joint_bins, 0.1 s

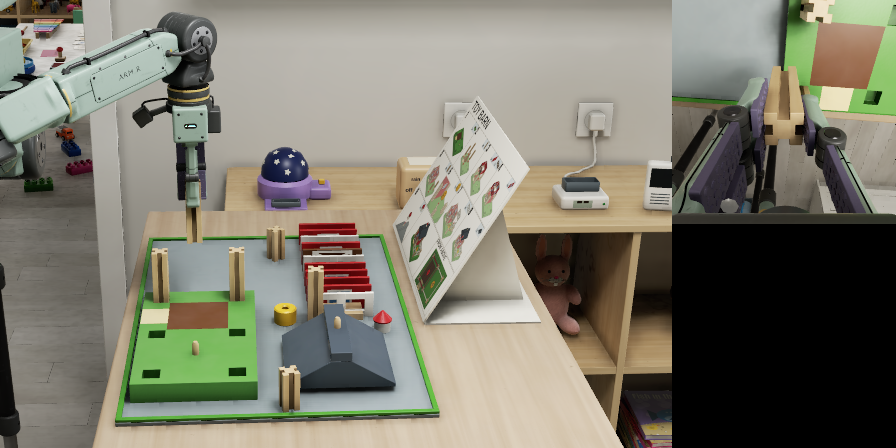R joints 79 106 -61 126 120 -102 38, 551 -63 207, 1 0 -100, 28 -96 0, 23. Torso joints 605. Base. Camera 971 -1671 815, -11 92 -37, 99 13 2

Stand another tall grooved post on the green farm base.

142 128 128 125 128 128 114 1 128 128 128 128
